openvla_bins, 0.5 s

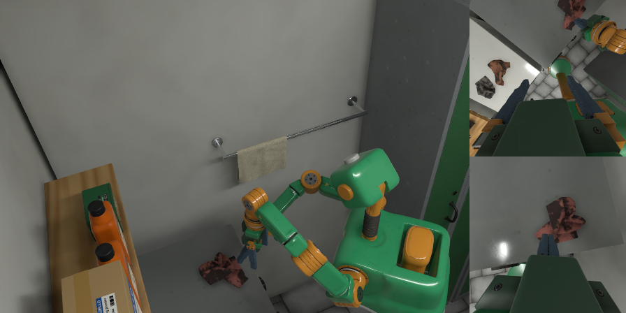R 21 386 1675, -41 73 54, -12 -63 77, 0. L 73 286 1321, 9 76 65, 40 -62 67, 80. Camera 2356, -9 -76 -65

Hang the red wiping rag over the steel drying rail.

127 158 145 131 166 156 234 128 128 128 128 128 128 255
